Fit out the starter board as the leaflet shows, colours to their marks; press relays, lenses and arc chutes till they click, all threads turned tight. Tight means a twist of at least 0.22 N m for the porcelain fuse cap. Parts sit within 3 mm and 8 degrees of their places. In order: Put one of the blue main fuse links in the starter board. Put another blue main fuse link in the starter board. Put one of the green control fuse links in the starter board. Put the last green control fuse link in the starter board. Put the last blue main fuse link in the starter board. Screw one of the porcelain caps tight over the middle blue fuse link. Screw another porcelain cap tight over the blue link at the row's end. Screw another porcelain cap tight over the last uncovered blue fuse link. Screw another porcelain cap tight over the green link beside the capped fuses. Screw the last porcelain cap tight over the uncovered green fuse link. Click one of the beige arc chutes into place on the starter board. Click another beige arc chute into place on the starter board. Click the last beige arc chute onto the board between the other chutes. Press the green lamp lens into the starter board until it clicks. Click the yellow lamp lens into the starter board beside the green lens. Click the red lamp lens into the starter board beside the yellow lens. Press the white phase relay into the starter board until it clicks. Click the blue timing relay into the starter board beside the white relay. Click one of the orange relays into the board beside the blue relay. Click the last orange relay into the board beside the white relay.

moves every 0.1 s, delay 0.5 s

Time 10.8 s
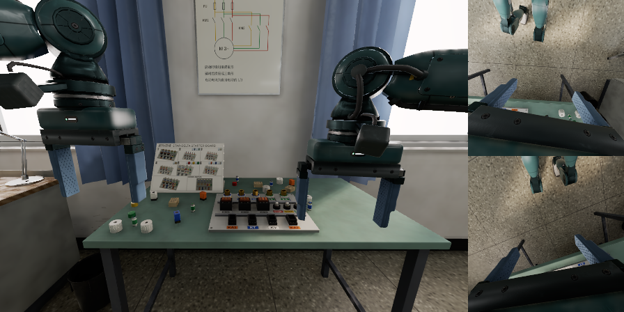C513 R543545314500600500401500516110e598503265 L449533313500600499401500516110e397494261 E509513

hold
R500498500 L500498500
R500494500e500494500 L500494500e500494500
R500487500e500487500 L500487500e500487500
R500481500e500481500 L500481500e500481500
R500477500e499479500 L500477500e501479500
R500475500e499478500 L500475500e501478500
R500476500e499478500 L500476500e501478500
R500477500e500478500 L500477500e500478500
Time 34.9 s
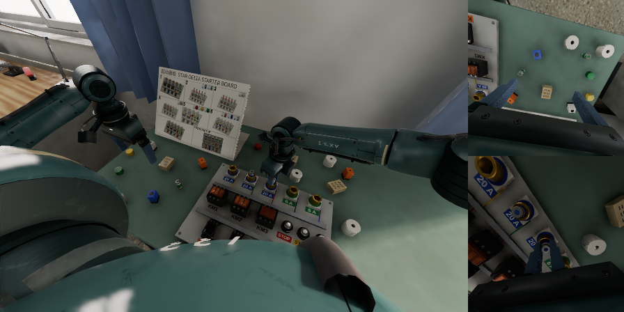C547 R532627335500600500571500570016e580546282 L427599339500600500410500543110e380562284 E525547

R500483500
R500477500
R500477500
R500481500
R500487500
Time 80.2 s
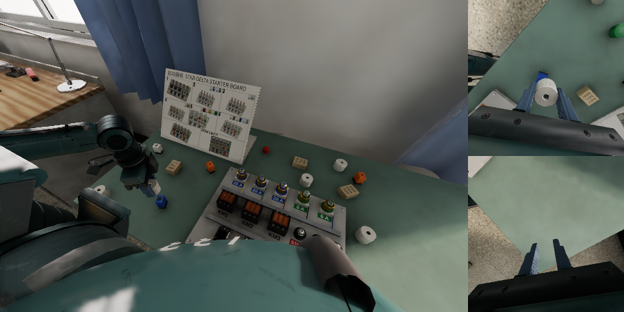C547 R630599243500600500571500570029e619546168 L440617322500600500476500597039e376545281 E525547

L562499512499447499500
L564499513499445500500
L565499513500444500500e564500533
Re500501499 L563499513500446499500e561502526
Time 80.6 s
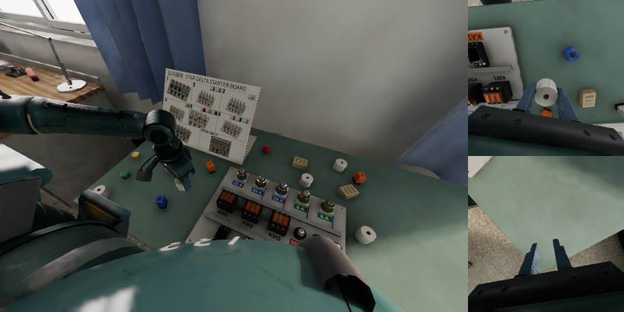C547 R630599243500600500571500570029e619546168 L463616326500600500421500561039e390539308 E525547

L558499512500450499500e556503517
L551499511500456499500e548505511
L545498510500462499500e542504507
L537501508500468499500e535504504
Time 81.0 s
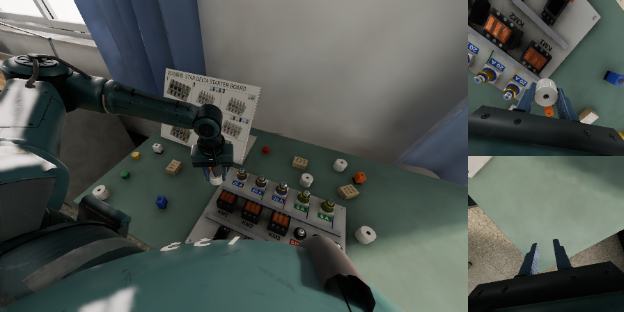C547 R630599243500600500571500570029e619546168 L489617331499600499401499490039e414538327 E525547

L529503507500474500500e529502502
L520506505500482500500e520504501
Re500500500 L511510503501490499500
L503509502
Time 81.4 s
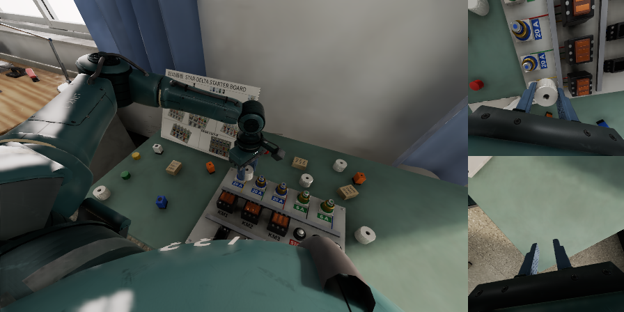C547 R630599243500600500571500570029e619546168 L513617335500600499429499429039e438540335 E525547

L500504501500499500500
hold
hold
hold
